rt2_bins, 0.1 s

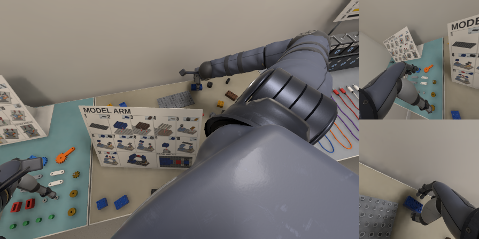R 417 -527 46, -1 0 -100, 71 -70 -1, 46, tips 15 17 125, 24 78 125, 7 77 125, -10 40 66, -22 39 60. L 404 177 249, 0 0 -100, -100 0 0, 96, tips 15 12 123, 21 -106 124, 4 -106 125, -13 -107 122, -28 -104 102. Base. Head -46 62. Camera 95 -47 686, 32 -34 -88, -72 -69 0

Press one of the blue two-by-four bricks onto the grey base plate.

0 129 128 128 128 128 128 133 128 128 128 128 128 128 128 128 128 128 128 128 128 128 128 128 128 128 128 128 128 0 128 128 128 128 128 128 128 128 128 128 128 128 128 128 128 128 128 128 128 128
